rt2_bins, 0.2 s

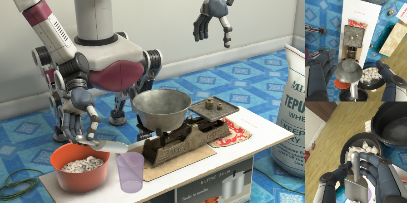R 758 -352 526, 74 -22 -64, -60 -64 -47, 16, tips 0 -18 144, 23 16 146, 0 16 146, -23 13 146. L 625 196 681, 0 0 -100, 98 17 0, 100, tips 0 59 145, 23 -58 147, 0 -58 147, -23 -58 147. Camera 1767 -693 1145, -78 44 -44, 50 87 -3

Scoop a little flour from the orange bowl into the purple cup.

0 143 141 137 113 123 135 253 128 128 128 128 128 128 128 128 128 128 128 128 128 128 128 128 128 128 52 128 128 128 128 128 128 128 128 128 128 128 128
